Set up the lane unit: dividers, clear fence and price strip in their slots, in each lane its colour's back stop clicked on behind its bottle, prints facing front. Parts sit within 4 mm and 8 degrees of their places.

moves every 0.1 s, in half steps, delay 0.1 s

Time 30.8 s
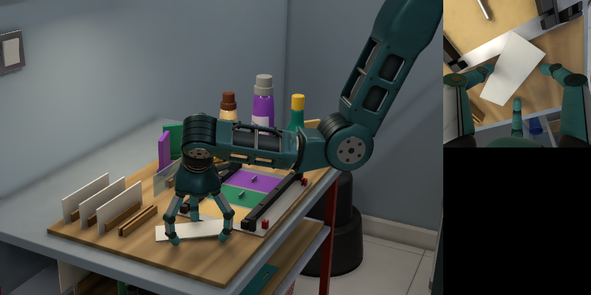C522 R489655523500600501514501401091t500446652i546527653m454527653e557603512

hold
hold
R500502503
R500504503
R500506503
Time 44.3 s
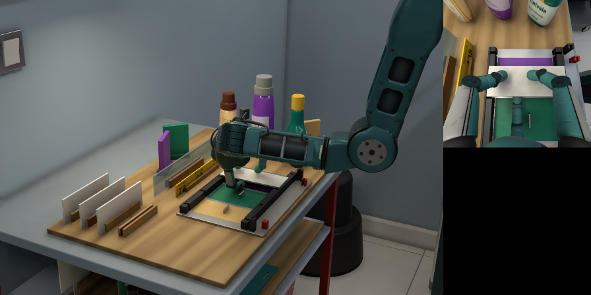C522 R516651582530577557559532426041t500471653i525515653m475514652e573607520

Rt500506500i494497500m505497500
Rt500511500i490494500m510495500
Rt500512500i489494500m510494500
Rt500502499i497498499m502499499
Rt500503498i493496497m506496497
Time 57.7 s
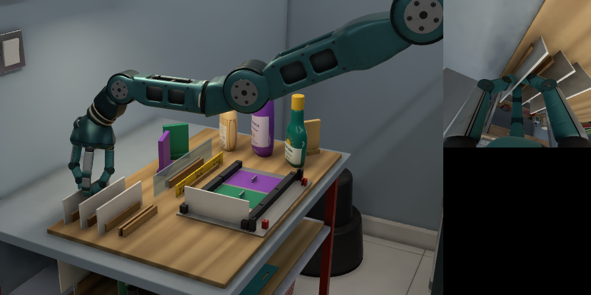C522 R429646552487596476588500453008t500489654i511506654m489507653e515585538

R500502500500500500500t500515493i486492491m512493492
Rt500522488i479487485m519489486
Rt500523487i477486483m521487484
Ri480487484m519488486
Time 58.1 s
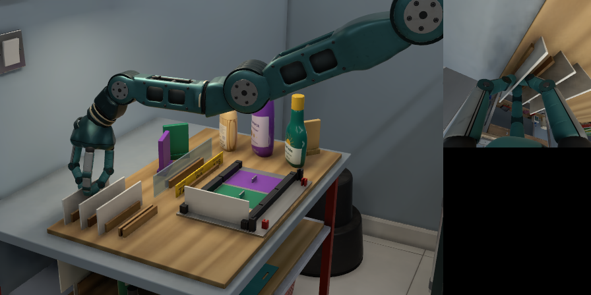C522 R429647552487596476589501454002t500489653i507504652m493504651e515585538

Rt500522487i481488485m517489487
R500496500i481488486m517489487
R500478500i482487486m517489487
R500458500i482487486m517488488
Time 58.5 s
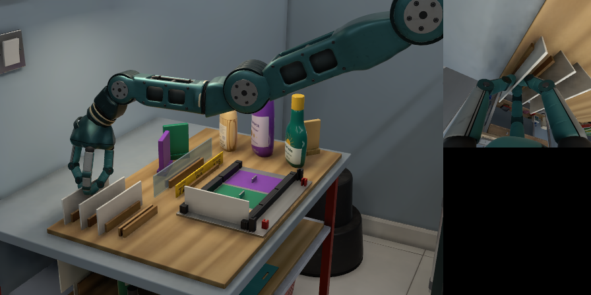C522 R429646552487596476589501454000t500489653i506504651m494504651e515585538

R507448505501502499500t500523487i482487486m516488488
R516444515501506499500i482487486m516488488
R537446534502516496500i482486486m516488488
R557452551503524494500i483486486m516487487
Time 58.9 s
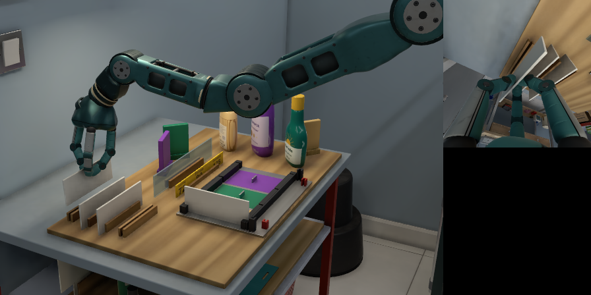C522 R431634554486596477587501450000t500489653i506504651m494504651e517587538

R575462561506534495500i483486486m515487487
R588472566506540495500t500523486i483486486m515487488
R598480565503544494500i483485486m515487488
R605486561502546496500i484485486m515487488
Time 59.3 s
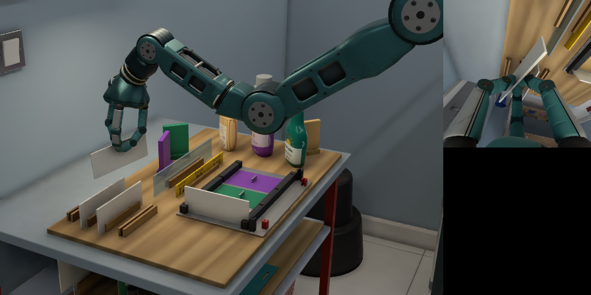C522 R449627568484598485570500429000t500489653i506504651m494504651e524597541

R609494555502548496500i484485486m515486488
R612498549503550497500i484485486m514486488
R615500546503550497500i484484486m514486488
R617504542501552499500t500524486i484484487m514486489
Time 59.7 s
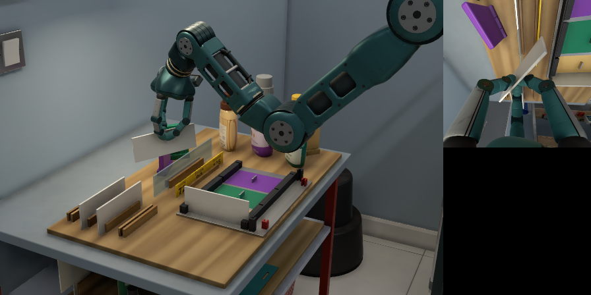C522 R473625580481598493540501408000t500489653i506504651m494504651e536607543

R617506536501554501500i485484487m514486489
R619508532503554503500i485484487m513486489
R620510531503556503500i485484487m513486489
R618512528503556503500i485484487m513486489
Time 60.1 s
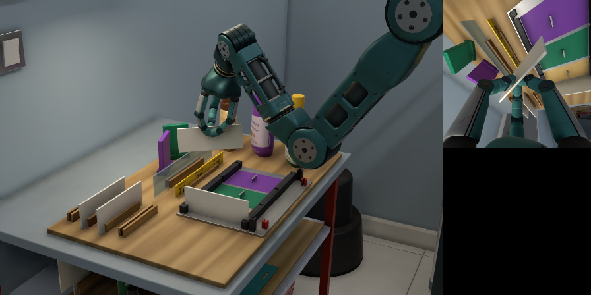C522 R499626588477597503500503400000t500489653i506504651m494504651e549616542

R614518524504554504500t500524485i485484487m513486489
R602526520504550504500i486484487m513486489
R581532515504540502500i486484487m512486489
R556538511503528500500i486484487m512486489
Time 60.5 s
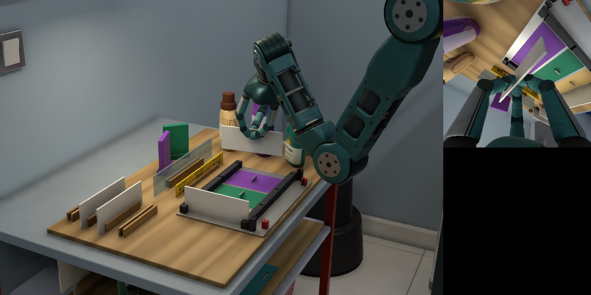C522 R522630593476596514461504408000t500489653i506504651m494504651e562623538

R527540505501514499500i486484487m512485489
R508536500i486483488m512485490
R500520500i487483488m511485490
Rt500525485i487483488m511485490
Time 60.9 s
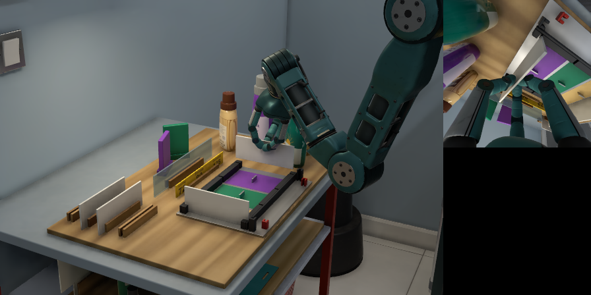C522 R528638594478596517453505412000t500489653i506504651m494504651e569626533

R500500500i487483488m511485490
Ri487483488m511485490
Ri487483488m510485490
R500502500500500506500i488483488m510485490
R500504500502502511500t500525484i488483488m510485490
R501506499504502510500i488483488m510485490
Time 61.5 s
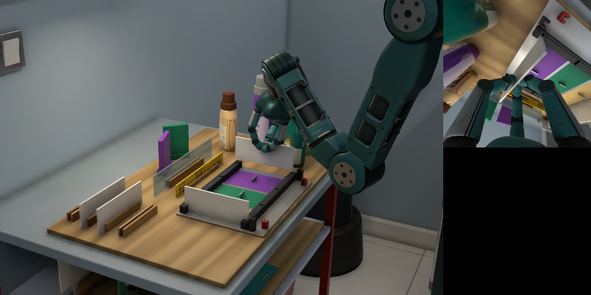C522 R527639594476596518453504412000t500489653i506504651m494504651e570626533

R501508499504500507500i488483488m509485490
R503510497i488483488m509485491
R504510499500500503500i489483489m509485491
R506510497i489482489m509485491
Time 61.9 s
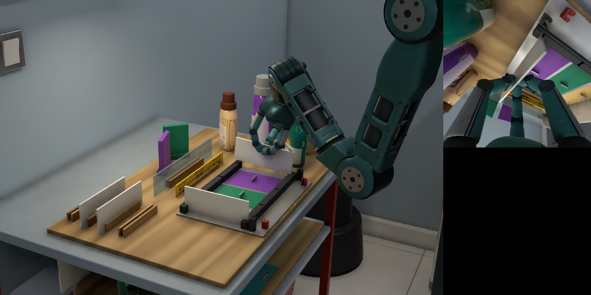C522 R528640594471594520453504412000t500489653i506504651m494504651e573627530

R507508496500500500500i489483489m509485491
R506506497500500497500i489483489m508485491
R500508500497500494500i489483489m508484492
R497512500496500493500i489483489m508484492
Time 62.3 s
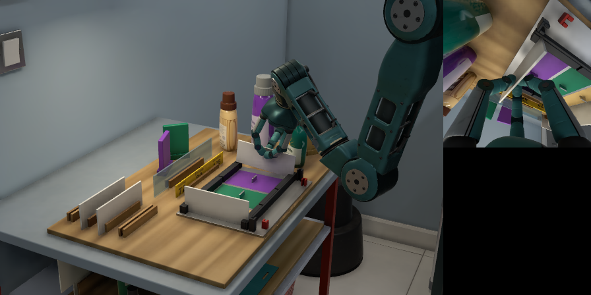C522 R529642593471594520452504412001t500489653i506504651m494504651e575628528

R497512503496500493500t500522488i479488484m520488485
R497512503497500494500
R496510501499500496500
hold
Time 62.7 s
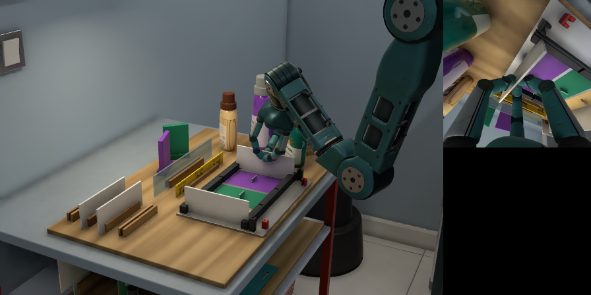C522 R528645594475595517453504412000t500489653i506504651m494504651e573627530

R497502500499500499500
hold
hold
Rt500517491i484491489m515491490
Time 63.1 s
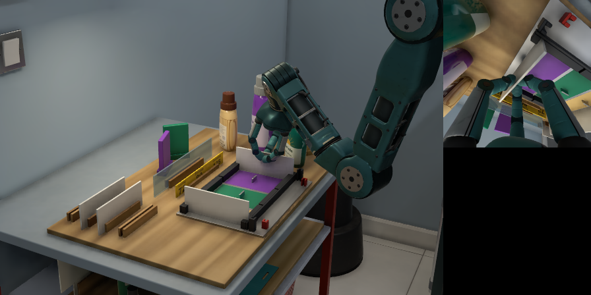C522 R528645594477596517453504412000t500489653i506504651m494503650e572627530

R500504500t500506497i494497497m505497497
Rt500499500i501500500m499500500
Rt500499500i501501500m499501500
Rt500499500i502501500m498501500
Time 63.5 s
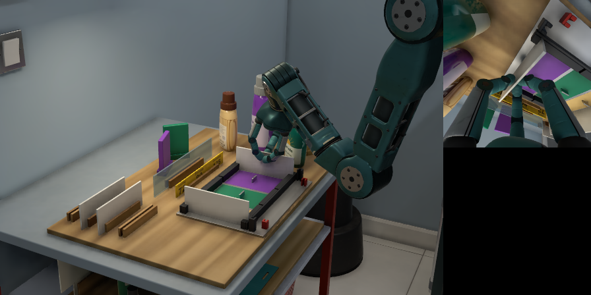C522 R528645594477596517453504412003t500487654i507504652m493504651e573627530

Rt500499500i502501500m498501500
Rt500495499i505503500m495503500
Rt500493498i509505500m491505501
R500498500t500495499i508504501m493504502
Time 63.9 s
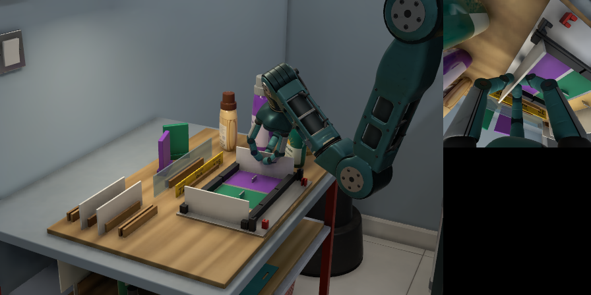C522 R528646594477596517453504412010t500483653i510506651m490506651e573627530

Ri505503501
Rt500501500m498501501
Rt500501500
hold
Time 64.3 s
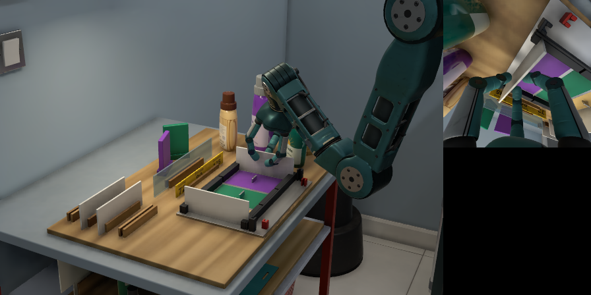C522 R528646594477596517453504412022t500480653i516510652m484509653e573627530

hold
hold
R500478500t500495500i505503500m495503500
R499458499t500492500i507504500m493504500
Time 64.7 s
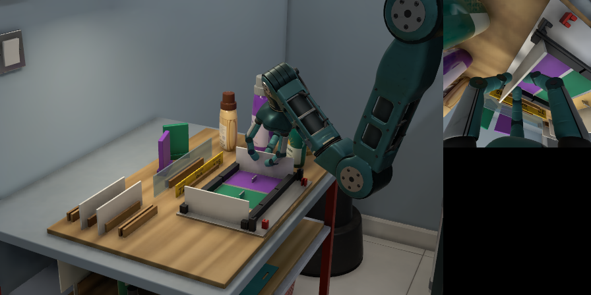C522 R528645594477596516453504412022t500480653i517510652m483510653e573627530

R485452492499492499500
R467456484497480497500
R438464470496466496500
R413472458492452494500
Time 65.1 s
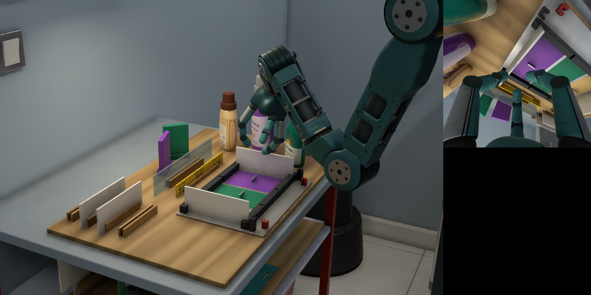C522 R523635591477596513462503408037t500473653i523513652m477513653e567625534

R398478450492444491500
R392484447493440493500
R391488443495438494500
R391488440496438496500
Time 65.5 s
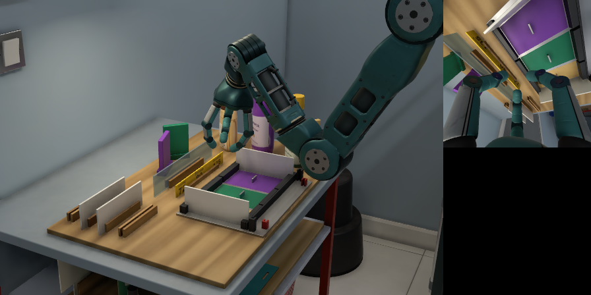C522 R500631579480598498504499400038t500473653i523513652m477514653e554620537

R388490440496438498500
R388492440497440500500
R390492438497442503500
R390494438497444506500
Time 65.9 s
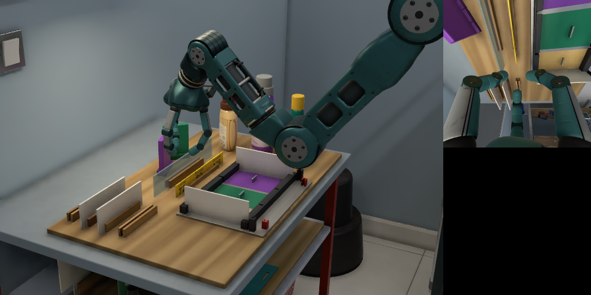C522 R476629566487598488549496413038t500473653i523514652m477514653e541613537

R391496437497448506500
R393498436497452508500
R397506437495458510500
R405514443494464511500
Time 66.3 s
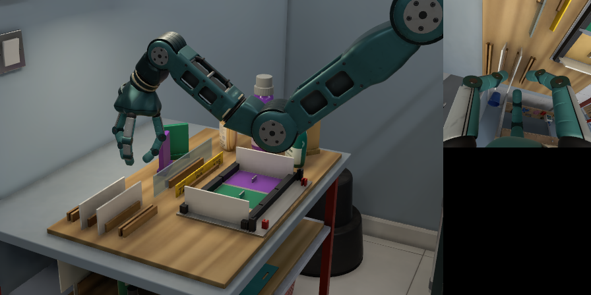C522 R452628551489598481579497438038t500473653i523514652m477514653e529604535

R426524457494474511500
R449534471495484510500
R475538485497492506500
R493536498
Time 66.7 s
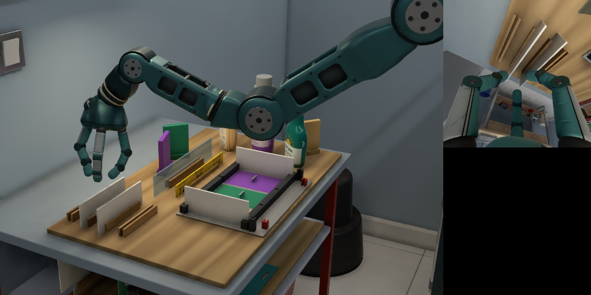C522 R437634542488596476589499454038t500473653i523514652m477514653e522596533

R500524503
R501510501
hold
hold
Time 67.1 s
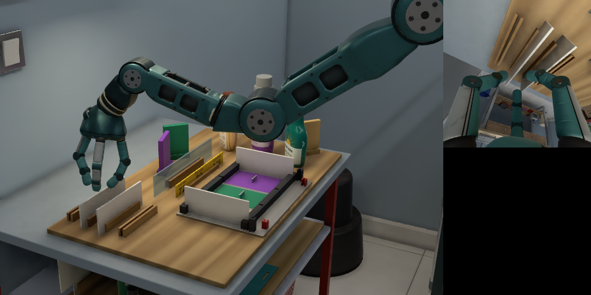C522 R437638542488596475589500454038t500473653i523514652m477514653e522597532

R497512500t500503500i498499500m503498500
R496526498501502501500t500506500i496498500m505497500
R497532500
R499534499t500506500i496498500m505497500
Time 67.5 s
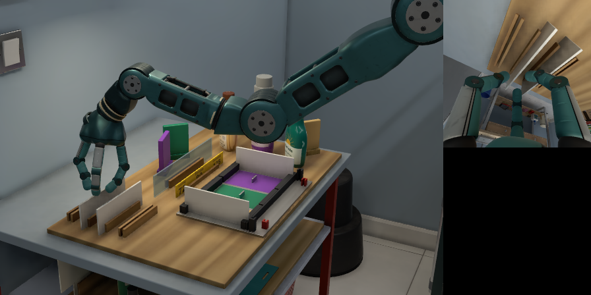C522 R437641542487596476588500453031t500477653i521512652m480512653e523598532

R500526500t500506500i496498500m505497500
R500518500t500506500i496498500m505497500
Rt500506500i496498500m505497500
Rt500506500i496498500m505497500
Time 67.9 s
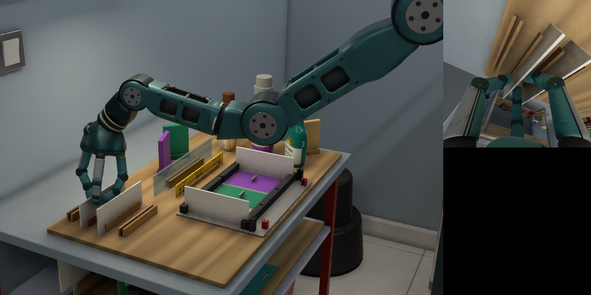C522 R436646542487596476588500453019t500484653i517510652m485509653e523599532

Rt500506500i496498500m505497500
Rt500506499i496498500m505497499
Rt500501499i496498500m501499499
Rt500500499i496498500
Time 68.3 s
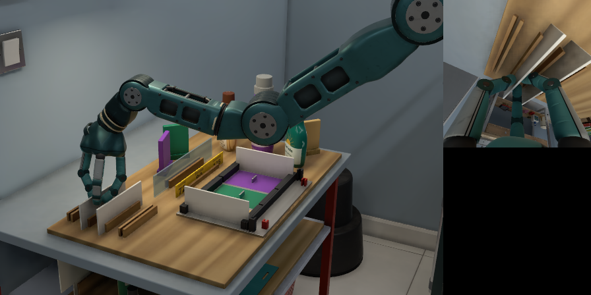C522 R436646542487596476588501453009t500489653i513508653m489506653e523599532

Ri495497500
Ri495497500
Ri495497500
Ri494496499
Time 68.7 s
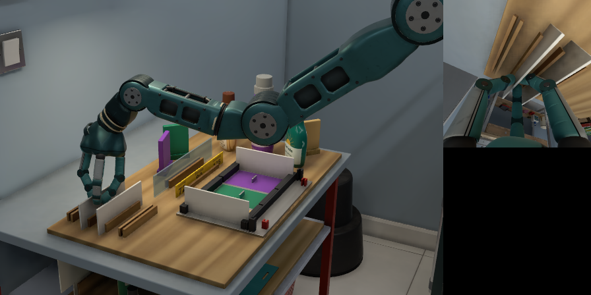C522 R436646542487596476588501453008t500487653i510506654m489506652e523599532

R500500500t500508497i490494494m508495496
Rt500515492i482490486m517490489
Rt500521488i476486480m523487484
Ri478487482m519489486
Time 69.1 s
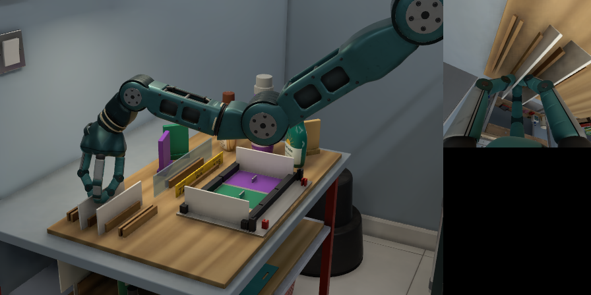C522 R436646542487596476588501453001t500488653i506503652m494504650e523599532

Ri479487483m519489486
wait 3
R500482500
R500464500
R500460500
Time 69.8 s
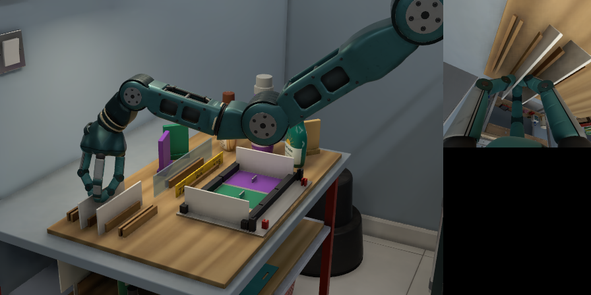C522 R436645542487596476588501453000t500488652i506503652m494503650e523599532

R500468500
R500482500
Ri479488484
hold
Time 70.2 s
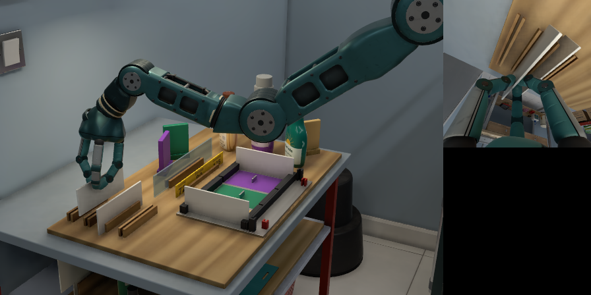C522 R436638542487596476588501453000t500488652i506503652m494503650e522597532

hold
R500496500
R500484500e500484500
R500466500e500468500
R501452499e500460500
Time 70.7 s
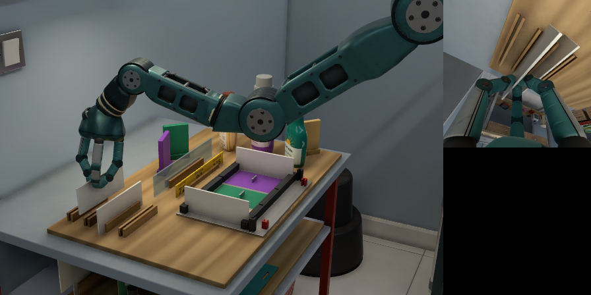C522 R436637542487596476588500453000t500488652i506503652m494503650e522596532

R503452500e500458500
R500456500t500521488i480488485e500456500
R500458500e500456500
R500458500e500458500
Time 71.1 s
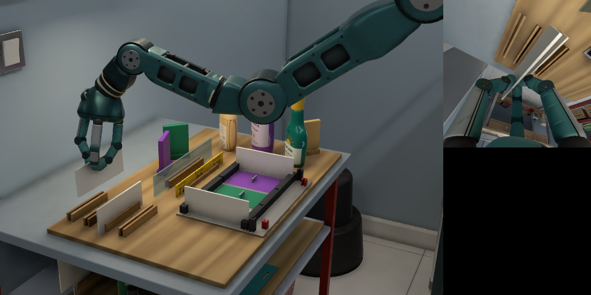C522 R437626542487596476588501453000t500488652i506503652m494503650e522587532

R500458500e500458500
R500466500e500460500
R500482500e503472500
hold
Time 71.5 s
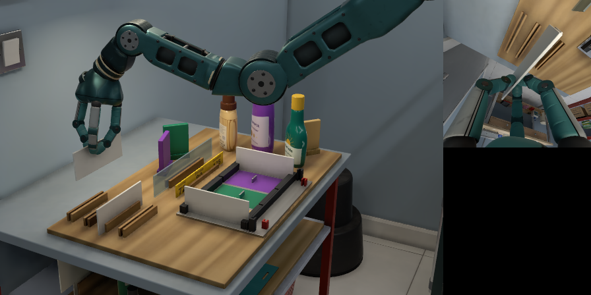C522 R436618542487596476588501453000t500488652i506503652m494503650e522577532

hold
hold
hold
R503498500500502500500
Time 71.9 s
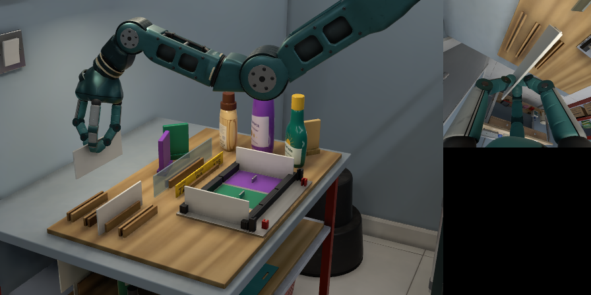C522 R436617542487596476588501453000t500488652i506503652m494503650e522576532

R517500504500510497500t500521487i481488485
R534504507502518496500
R553508511502530493500i481488486
R570510515503540492500
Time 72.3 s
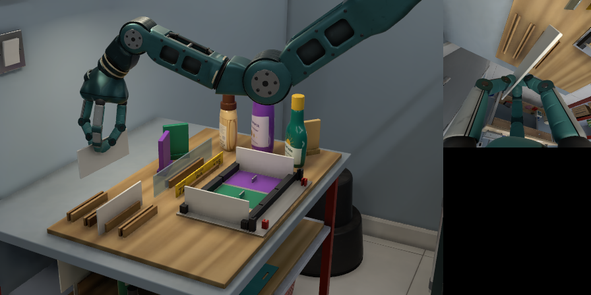C522 R440618543486596477585499447000t500489652i506503652m494503650e525579531

R584512518503552492500
R594512520503560492500
R595512518503564494500
R595512518503566497500
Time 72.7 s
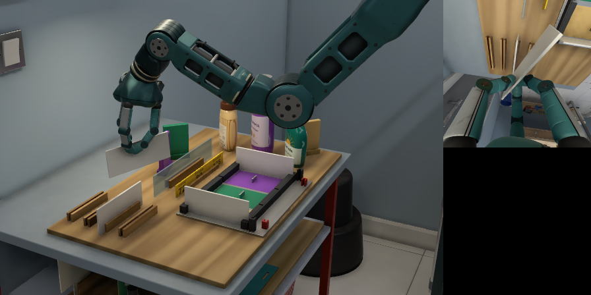C522 R458620547484598485559497419000t500489652i506503652m494503650e536590528

R593514518503566497500
R591516517503568500500
R591516517504568502500i482488487
R590518515506566503500
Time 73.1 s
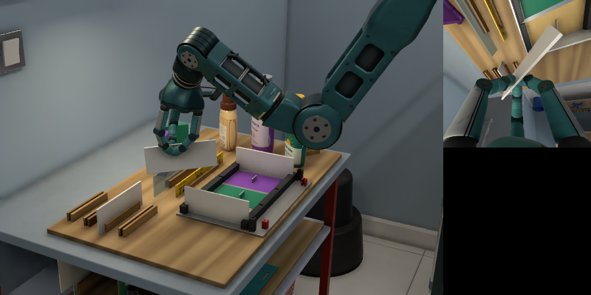C522 R478623551479598496512499401000t500489652i506503652m494503650e549599524

R586524514508564503500
R577530513508556503500
R560538510507544502500
R541544506506530500500
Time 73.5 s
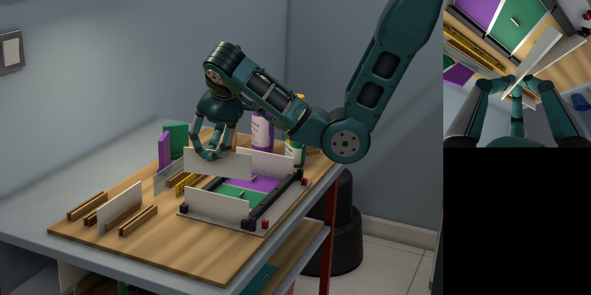C522 R497628555477597512466503406000t500489652i506503652m494503650e561604521

R521542502503514500500
R507534502
R500518500i482488487m519488485
Ri482488487
